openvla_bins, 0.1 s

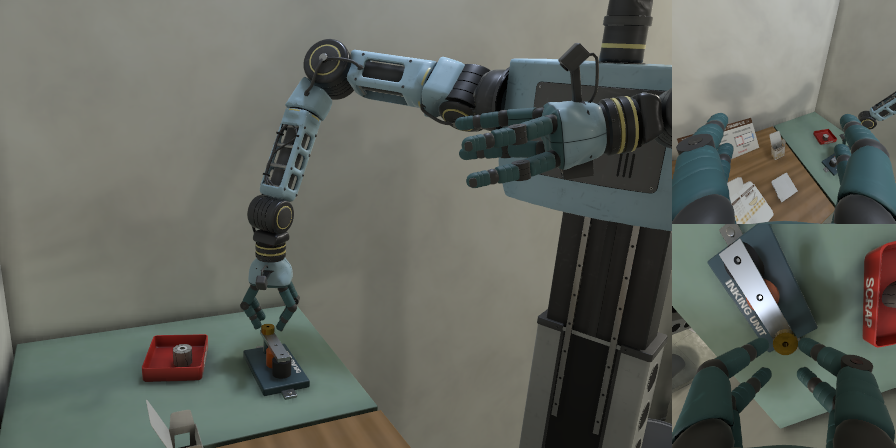R -132 192 1180, -3 95 30, -99 -6 8, 29, tips 19 -23 131, 19 22 131, -19 22 131, -19 -22 131. L 151 -83 647, -97 14 19, 14 -32 94, 112, tips 19 66 131, 19 -66 131, -19 -66 131, -19 66 131. Camera 620, 4 -95 -30

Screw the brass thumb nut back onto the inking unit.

125 128 127 130 85 115 66 128 128 128 128 128 128 128 128 128 128 128 128 128 128 128 128 128 128 255 128 128 128 128 128 128 128 128 128 128 128 128
